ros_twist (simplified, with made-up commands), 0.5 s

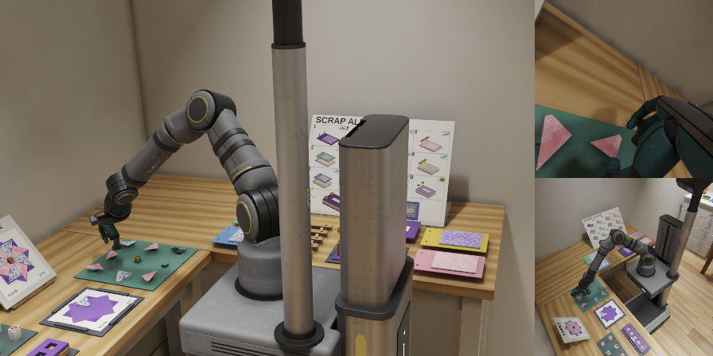R 570 -138 34, -1 1 -100, 85 -53 -2, 27, tips 13 12 90, 13 67 91, 5 37 62. Base. Camera -411 1059 734, 38 -86 -34, -92 -39 -5

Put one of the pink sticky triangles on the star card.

twist: {linear: {x: 0.005, y: -0.015, z: -0.015}, angular: {x: -0.01, y: -0.01, z: -0.07}}
gripper: {position: 0.028}
thumb: {thumb_x: 0.000, thumb_y: 0.000, thumb_z: 0.000}
index: {index_x: 0.000, index_y: 0.000, index_z: 0.000}
middle: {middle_x: 0.000, middle_y: 0.000, middle_z: 0.000}
cmd_vel: {linear: {x: 0.000, y: 0.000}, angular: {z: 0.000}}
